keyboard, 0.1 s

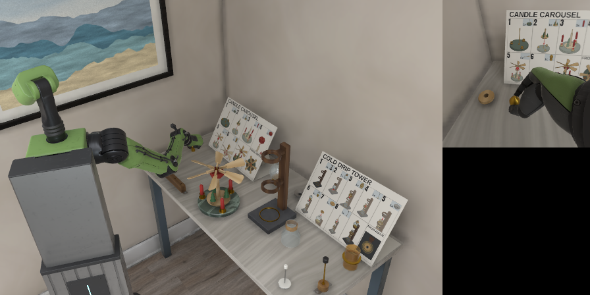R -205 1221 1861, -21 85 49, 91 -1 41, 10, tips 15 30 124, 15 65 125, 7 45 63, -10 42 56. Base. Camera 2052, -2 55 83, 100 4 0

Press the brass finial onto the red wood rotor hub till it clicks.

> a10 r17 s7 x10
